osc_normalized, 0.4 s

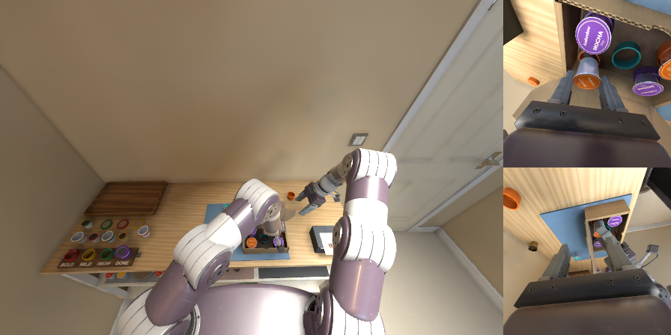R 486 -232 219, -1 46 -89, -100 -2 0, 66. L 441 -120 97, 43 -18 -88, -1 98 -21, 49. Base. Camera 26 -3 904, 72 0 -69, 0 -100 0

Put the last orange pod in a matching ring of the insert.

[0.000, 0.000, 0.000, 0.000, 0.000, 0.000, -0.40, 0.032, -0.016, -0.080, 0.000, 0.000, 0.000, -0.01, 0.000, 0.000, 0.000]
